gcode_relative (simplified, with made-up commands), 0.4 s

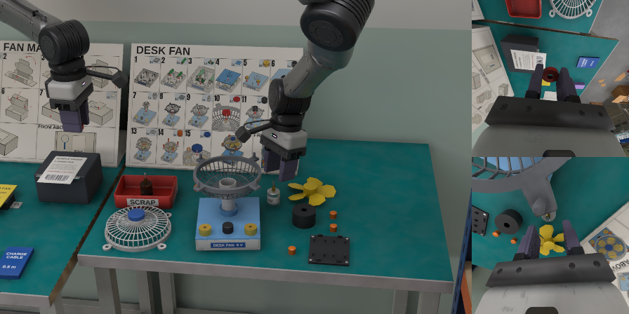R 306 -117 81, -15 0 -99, 1 100 0, 41. L -57 93 231, 0 0 -100, -74 -67 0, 26. Base. Camera -536 -1152 873, 50 71 -49, 81 -59 -3

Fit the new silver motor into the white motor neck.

T1 G91 G1 X-2.2 Y-0.6 Z-17.6 A0.0 B0.0 C0.4 S41.5
T2 G91 G1 X0.0 Y0.0 Z0.0 A0.0 B0.0 C0.0 S0.4
